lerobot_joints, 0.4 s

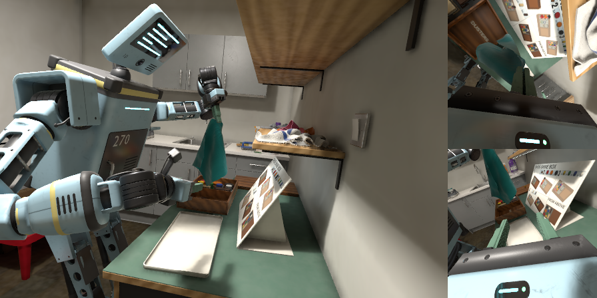R joints 23 53 -11 115 -57 56 -63, 410 -198 1046, 20 96 -18, 98 -21 -4, 57. L joints 111 49 -59 124 -83 101 123, 400 183 1220, 33 -20 -92, 67 -64 37, 2. Torso joints 484. Base. Camera 613 -847 1259, -17 97 -15, 98 18 9
{"right_j1.pos": 22.7, "right_j2.pos": 53.0, "right_j3.pos": -10.7, "right_j4.pos": 115.4, "right_j5.pos": -57.1, "right_j6.pos": 55.9, "right_j7.pos": -63.0, "right_grip.pos": 52, "left_j1.pos": 111.0, "left_j2.pos": 49.2, "left_j3.pos": -58.9, "left_j4.pos": 123.9, "left_j5.pos": -82.8, "left_j6.pos": 101.1, "left_j7.pos": 123.2, "left_grip.pos": 2, "t1.pos": 484.4, "forward.pos": 0.0, "left.pos": 0.0, "turn_left.pos": 0.0}

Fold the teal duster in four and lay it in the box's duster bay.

{"right_j1.pos": 24.8, "right_j2.pos": 47.2, "right_j3.pos": -13.5, "right_j4.pos": 108.9, "right_j5.pos": -54.0, "right_j6.pos": 64.7, "right_j7.pos": -72.8, "right_grip.pos": 55, "left_j1.pos": 111.7, "left_j2.pos": 38.1, "left_j3.pos": -64.1, "left_j4.pos": 120.5, "left_j5.pos": -84.3, "left_j6.pos": 97.6, "left_j7.pos": 141.4, "left_grip.pos": 1, "t1.pos": 484.6, "forward.pos": 0.1, "left.pos": -0.2, "turn_left.pos": 0.0}
